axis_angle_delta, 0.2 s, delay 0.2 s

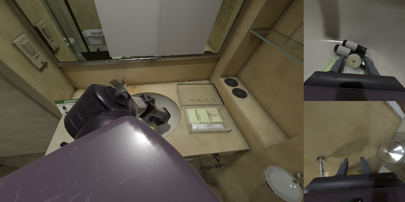R 297 -256 887, 77 -28 -58, -61 -4 -79, 36. L 317 534 641, -19 82 -54, 98 22 0, 60. Base. Head 57 52. Camera 94 64 1495, 33 51 -79, 84 -55 0

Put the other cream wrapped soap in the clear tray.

right position: 0.0 0.0 0.0
left position: -0.1 0.2 -0.2; rotation: 0.74 0.66 -0.14 0.3
base: 0.0 0.0 0.0
